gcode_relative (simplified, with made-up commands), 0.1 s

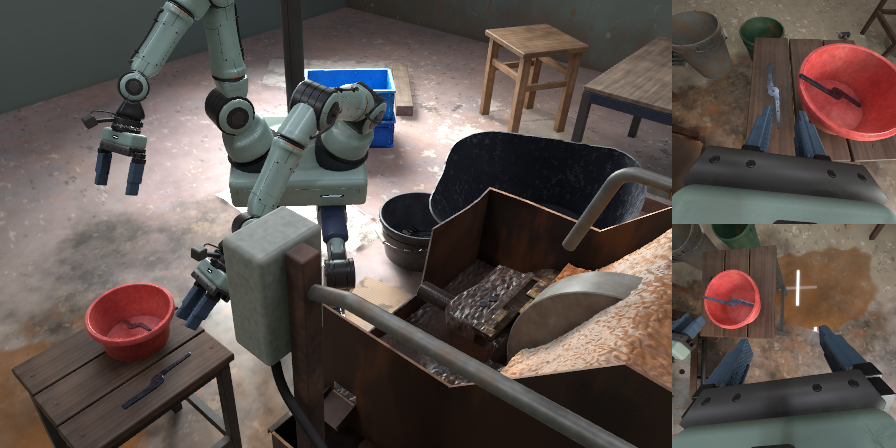R 228 -404 292, 44 -23 -87, -56 -82 -7, 94. L 494 -222 127, 50 -59 -64, -80 -59 -10, 33. Camera 1415 55 1007, -82 3 -58, 4 100 0

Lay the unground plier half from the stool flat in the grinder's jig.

T2 G91 G1 X3.9 Y-3.2 Z-10.7 A-1.2 B0.6 C1.6 S32.7
